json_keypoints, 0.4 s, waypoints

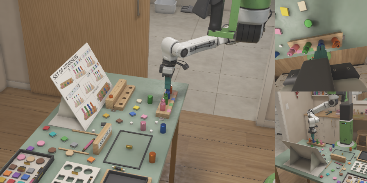R 676 -119 897, 1 0 -100, 6 -100 0, 2. Base. Camera 307 1515 1804, 27 -83 -49, -95 -32 2
{"arm": {"points": [675.5, -119.3, 1017.3, 675.6, -107.9, 897.3, 677.1, -130.3, 897.3]}, "base": [0.0, 0.0, 0.000]}

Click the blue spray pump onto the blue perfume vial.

{"arm": {"points": [675.5, -119.4, 1017.0, 675.1, -97.1, 897.0, 677.9, -141.4, 897.0]}, "base": [0.1, 0.0, 0.000]}
